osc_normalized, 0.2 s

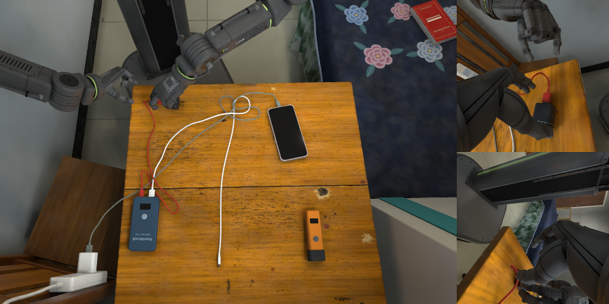R 280 -171 716, 29 51 -81, -87 49 0, 29, tips 13 10 105, 13 68 105, 5 37 62, -8 34 55, -18 33 50. L 330 -86 697, -10 -4 -99, -14 99 -2, 69, tips 12 2 104, 20 -80 105, 5 -80 105, -8 -33 56, -18 -33 50. Base. Camera 826 -118 1551, -31 13 -94, 40 91 0

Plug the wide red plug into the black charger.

[0.000, 0.000, 0.000, 0.000, 0.000, 0.000, 0.27, 0.000, 0.000, 0.000, 0.000, 0.000, 0.000, 0.000, 0.000, 0.000, 0.000, 0.000, 0.000, 0.000, 0.000, 0.000, -0.004, -0.003, -0.005, 0.031, -0.055, -0.303, -0.71, 0.000, 0.000, 0.000, 0.000, 0.000, 0.000, 0.000, 0.000, 0.000, 0.000, 0.000, 0.000, 0.000, 0.000, 0.000, 0.000, 0.000, 0.000]
